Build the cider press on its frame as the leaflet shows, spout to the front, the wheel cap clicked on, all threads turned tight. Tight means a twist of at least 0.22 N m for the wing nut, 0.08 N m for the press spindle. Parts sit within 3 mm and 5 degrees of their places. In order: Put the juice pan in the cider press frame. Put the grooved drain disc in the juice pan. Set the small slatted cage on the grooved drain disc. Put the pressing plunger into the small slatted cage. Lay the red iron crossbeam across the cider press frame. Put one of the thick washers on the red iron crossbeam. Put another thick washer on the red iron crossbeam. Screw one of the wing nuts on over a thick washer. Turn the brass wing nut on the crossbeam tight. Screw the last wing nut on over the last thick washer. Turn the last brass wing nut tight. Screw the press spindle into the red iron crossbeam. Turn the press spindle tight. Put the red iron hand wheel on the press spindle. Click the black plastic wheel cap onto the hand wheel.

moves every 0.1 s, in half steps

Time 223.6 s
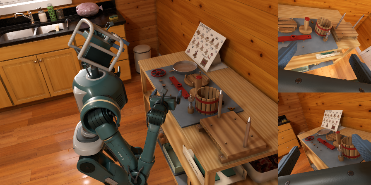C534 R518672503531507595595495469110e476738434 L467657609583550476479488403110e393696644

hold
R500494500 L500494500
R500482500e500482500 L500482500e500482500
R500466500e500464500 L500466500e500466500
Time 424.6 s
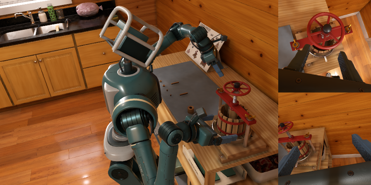C534 R557655413587531538540500408110e496711381 L581658509550586486474499403060e543632588

L434482518
L449490514
L463494511
L479498505
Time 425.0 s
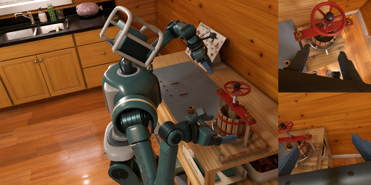C534 R557655413587531538540500408110e496711381 L571656512549586486474499403060e540630592

hold
hold
hold
hold
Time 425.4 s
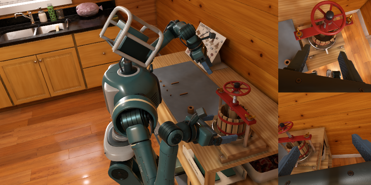C534 R557655413587531538540500408110e496711381 L571656512549586486474499403060e540630592

hold
hold
hold
hold
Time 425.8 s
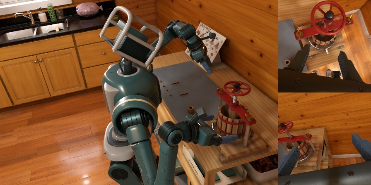C534 R557655413587531538540500408110e496711381 L571656512549586486474499403060e540630592

done
